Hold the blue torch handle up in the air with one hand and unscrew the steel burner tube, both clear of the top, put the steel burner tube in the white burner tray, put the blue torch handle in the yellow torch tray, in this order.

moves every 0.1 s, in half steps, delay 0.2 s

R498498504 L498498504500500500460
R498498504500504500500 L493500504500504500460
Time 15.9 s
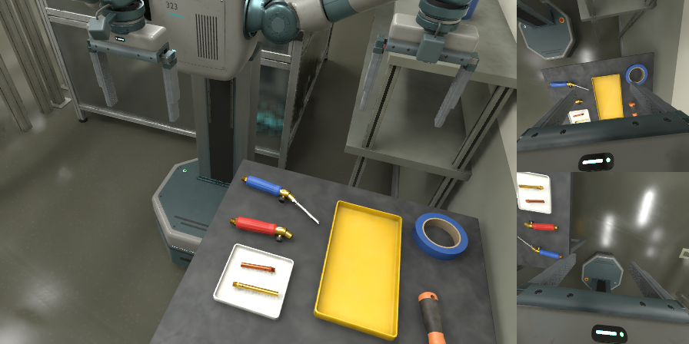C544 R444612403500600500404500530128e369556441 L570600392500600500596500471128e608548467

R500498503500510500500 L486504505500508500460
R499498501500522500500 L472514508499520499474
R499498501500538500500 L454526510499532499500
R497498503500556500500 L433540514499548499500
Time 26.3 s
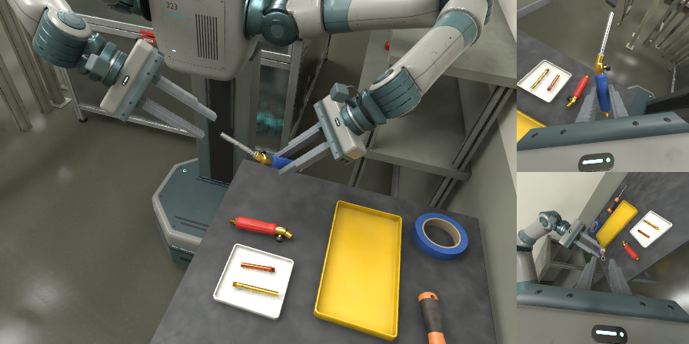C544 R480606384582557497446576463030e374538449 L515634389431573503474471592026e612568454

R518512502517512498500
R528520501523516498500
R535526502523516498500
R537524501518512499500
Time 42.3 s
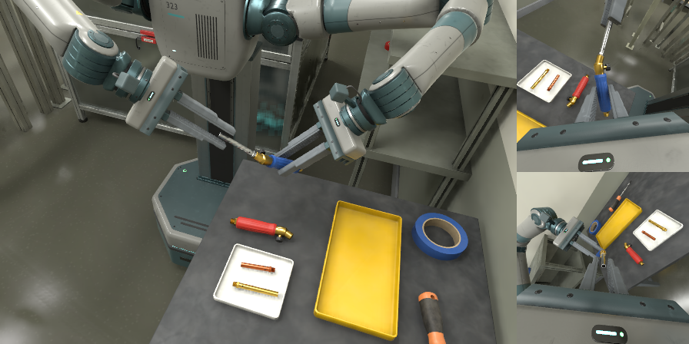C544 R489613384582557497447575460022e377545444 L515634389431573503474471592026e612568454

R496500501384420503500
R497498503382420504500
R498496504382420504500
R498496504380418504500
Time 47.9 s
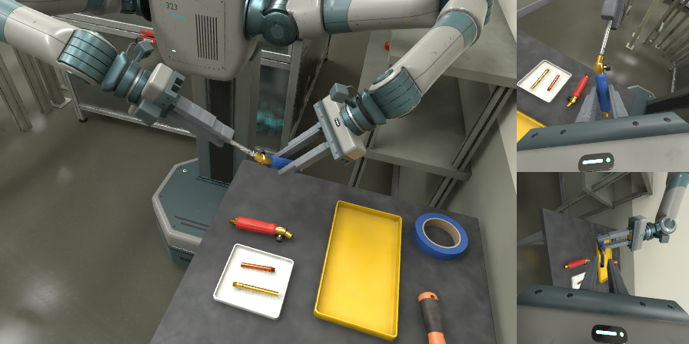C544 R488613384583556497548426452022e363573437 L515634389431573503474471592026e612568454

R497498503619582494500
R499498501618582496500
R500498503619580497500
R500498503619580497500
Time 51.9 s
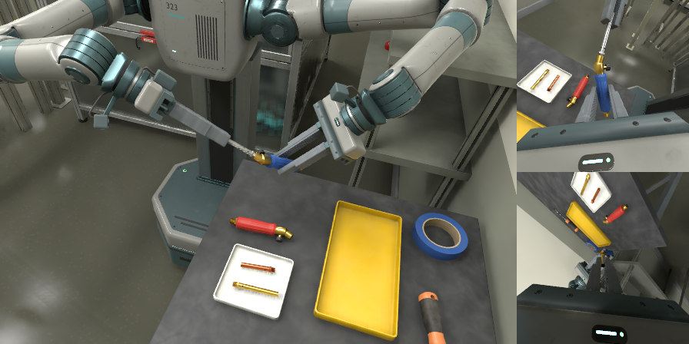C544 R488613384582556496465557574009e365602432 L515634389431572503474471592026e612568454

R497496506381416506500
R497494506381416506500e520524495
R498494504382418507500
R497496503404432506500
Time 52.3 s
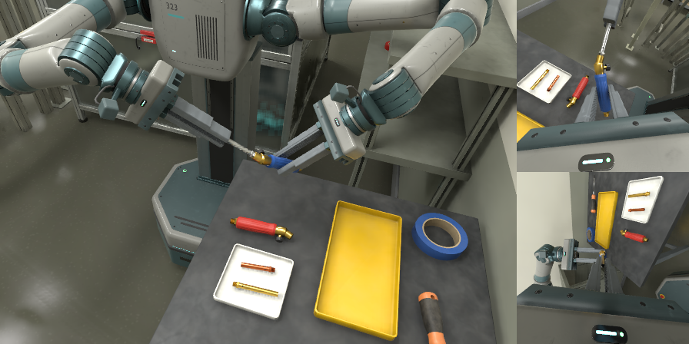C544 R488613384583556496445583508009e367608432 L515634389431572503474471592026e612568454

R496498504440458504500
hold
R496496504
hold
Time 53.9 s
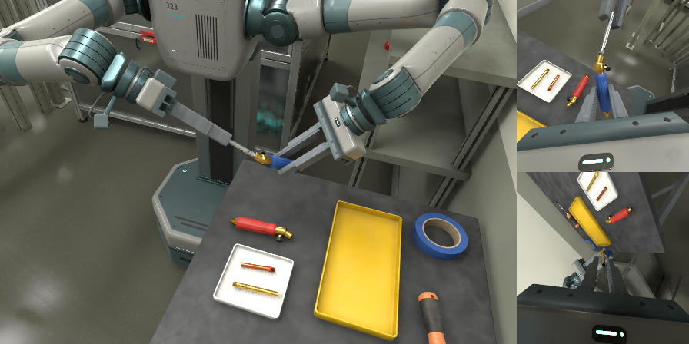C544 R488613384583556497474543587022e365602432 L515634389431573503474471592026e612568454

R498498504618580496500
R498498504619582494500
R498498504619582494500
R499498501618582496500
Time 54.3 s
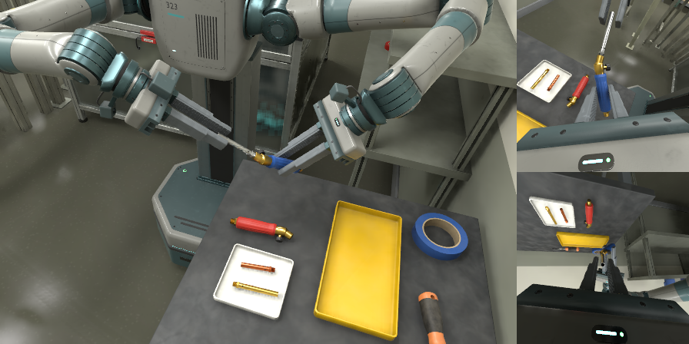C544 R488613384582557497520475595022e363594433 L515634389431573503474471592026e612568454

R499498501618580496500e501442507
R499498501618580496500
R497496503618582496500
R497498503619582497500
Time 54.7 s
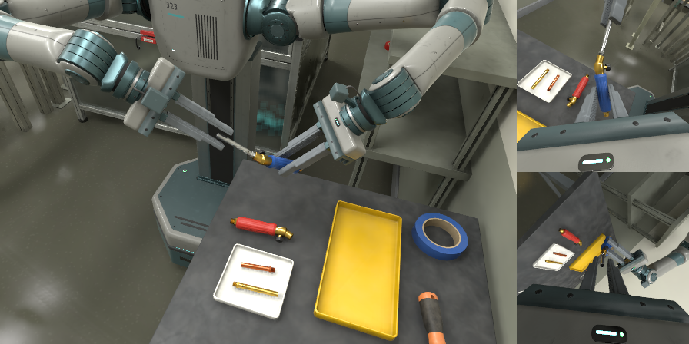C544 R488613384583556497555421528022e362582435 L515634389431573503474471592026e612567454

R498498504619582497500
R498498504618580496500
R498498504618580496500
R498498504618580496500
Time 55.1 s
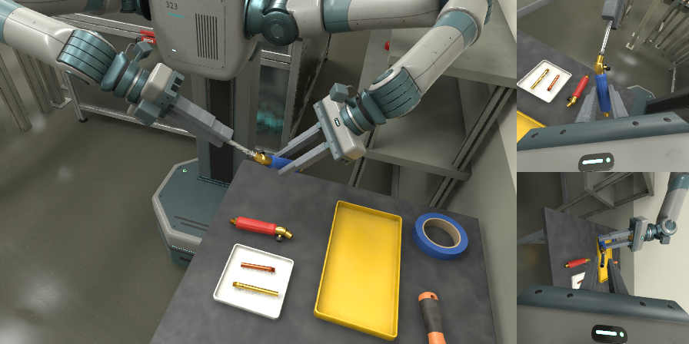C544 R488613384582557497549426454022e363574436 L515634389431573503474471592026e612567454

R499498501618582496500
R499498501618582496500
R498498504618580496500
R498498504618580496500
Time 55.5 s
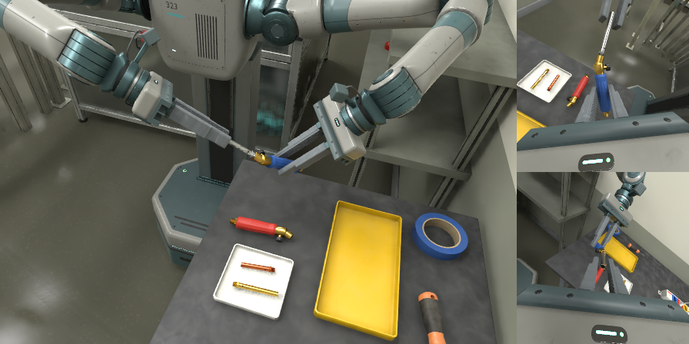C544 R488613384583556497511479403022e366563439 L515634389431573503474471592026e612567454

R498498504618580496500
R499498501618582496500
R500498503612576496500
R499498501579554496500
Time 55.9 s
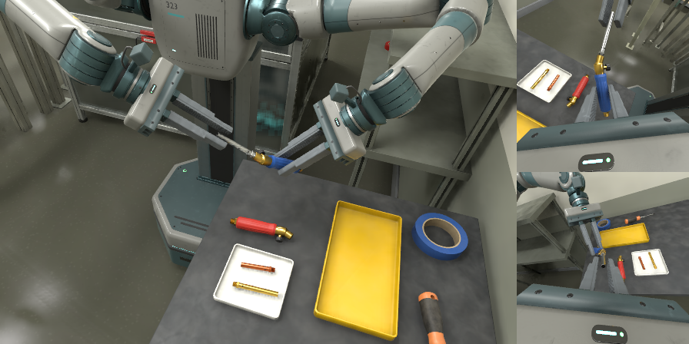C544 R488613384583556497461553425022e372551442 L515634389431573503474471592026e612567454

hold
R497498503514510500500
hold
hold
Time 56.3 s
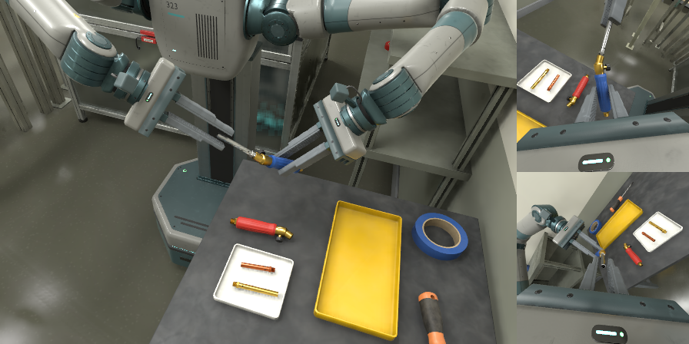C544 R488613384583556497448575459022e375547443 L515634389431573503474471592026e612567454

hold
R498498504460472502478
R497498503421446504500
R496498501392426503500
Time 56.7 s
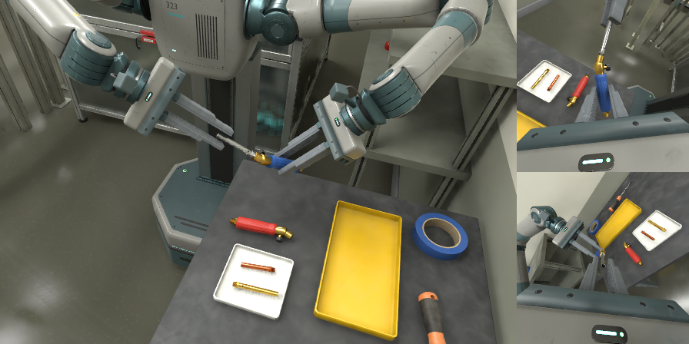C544 R488613384582557497448572454020e375547443 L515634389431573503474471592026e612567454

R496498501384420503500
R497498503382420504500
R497498503380420504500
R498498504380420504500
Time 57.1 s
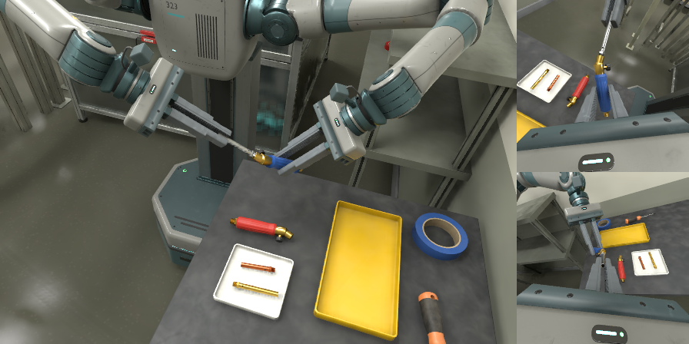C544 R488613384582556497481522404009e369555441 L515634389431573503474471592026e612568454

R498498504382418504500
R497496506382418504500
R497496506382418504500
R497498506384416503500
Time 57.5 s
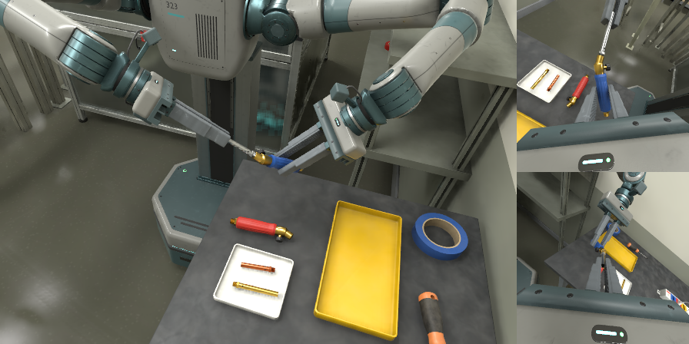C544 R488613384582557496528454416009e365565439 L515634389431572503474471592026e612568454

R497498506385416504500
R497498506384416506500
R496498504384418506500
R496500504384418506500
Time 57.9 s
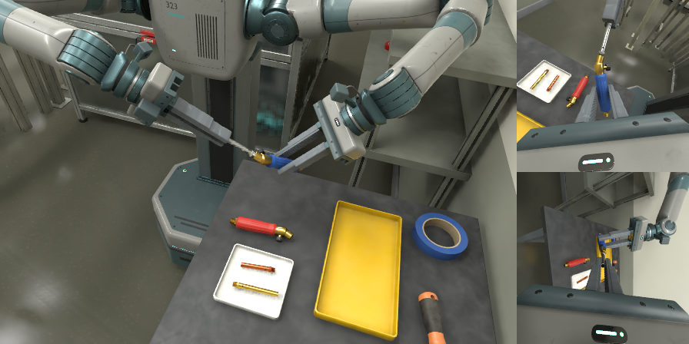C544 R488613384583556496555418485009e362577436 L515634389431572503474471592026e612568454

R496500504384418506500
R496500504381418506500
R497498503381420506500
R497498503381420506500
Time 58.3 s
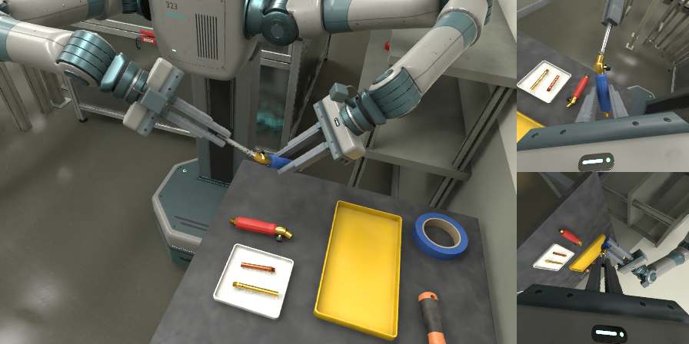C544 R487613384583556497548433556009e362586434 L515634389431572503474472592026e612568454

R497496503381420506500
R497496503381418506500
R496496504382418504500e511540495
R496496504382418504500
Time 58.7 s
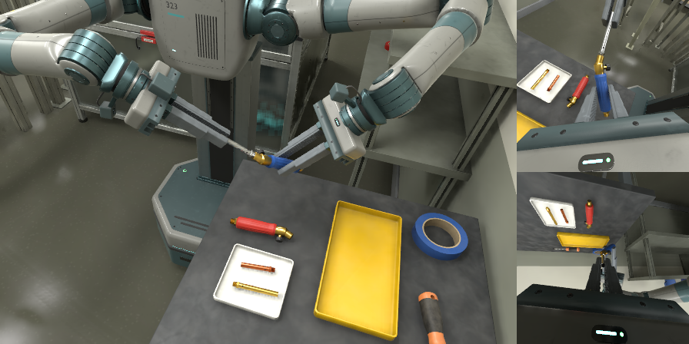C544 R487613384582557496509493599009e363595433 L515634389431572503474472592026e612568454

R496496504382418504500
R496496504382418504500
R497496503384416506500
R497496506384416506500
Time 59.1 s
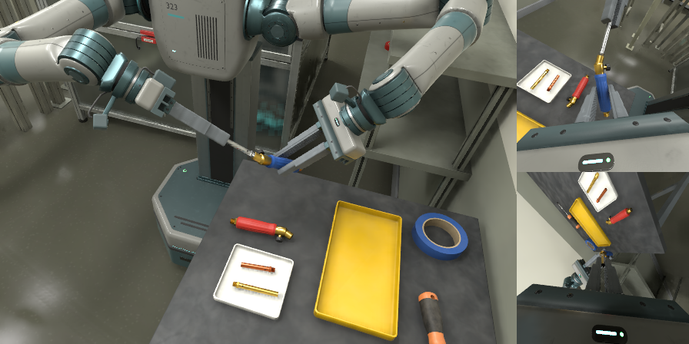C544 R487613384583556495460564566009e365604432 L515634389431572503473471592026e612568454

R496496504382416507500
R497496506382418507500
R496496504388422507500
R496496504421446507500 L501498504500500497500
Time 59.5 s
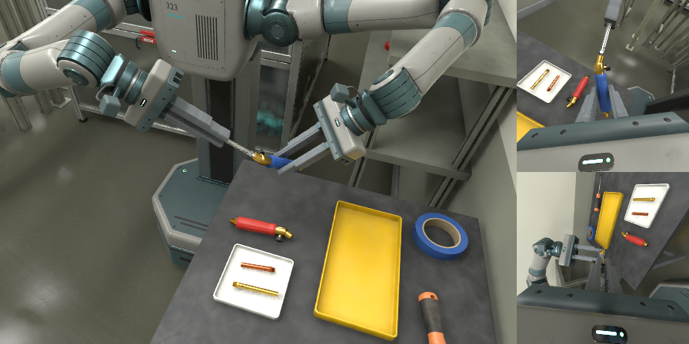C544 R487613384583556496444583497009e367609432 L515634389431572503474471592026e612568454

R497496503457472505500
R497496503486490503500
hold
hold
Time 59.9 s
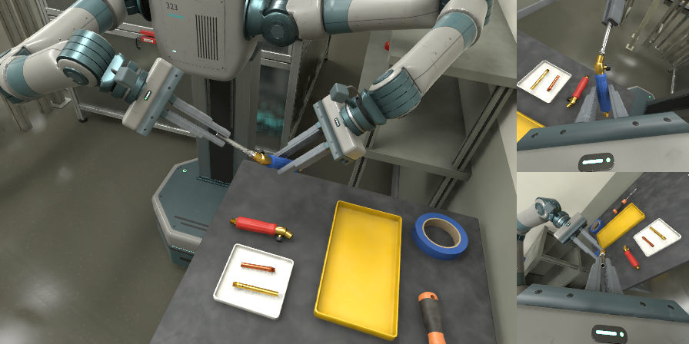C544 R487613384583556497451570447009e369612431 L515634389431572503474471592026e612568454

hold
R496498504540528501513
R496498504579554499500
R498496504608574497500e487464501
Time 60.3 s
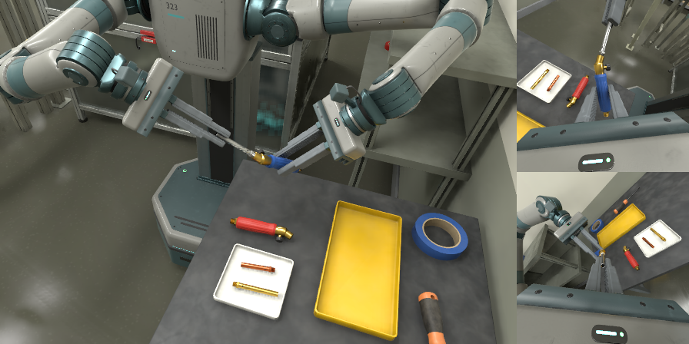C544 R487613384583556497451570447010e370612431 L515634389431572503474471592026e612568454

R498498504615578496500
R500496503618580496500
R500498503618580496500
R500498503618580496500
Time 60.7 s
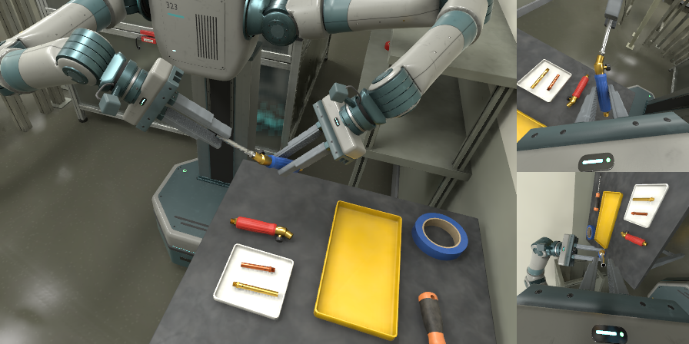C544 R487613384583556497445582518022e367608432 L515634389432573503473471592026e611567454

R498498504618582496500
R498498504618582496500
R498498504618582496500
R498498504619580494500
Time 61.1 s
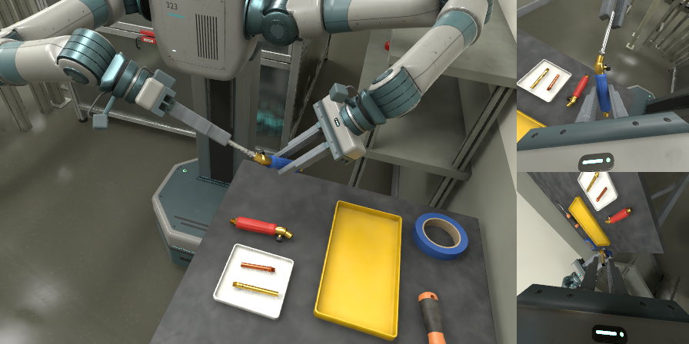C544 R487613384582557497479536591022e365600432 L515635389432573503473471592026e611567454

R498498504619580494500e491454505
R499498501618580496500
R499496501618582496500
R499498501618582496500
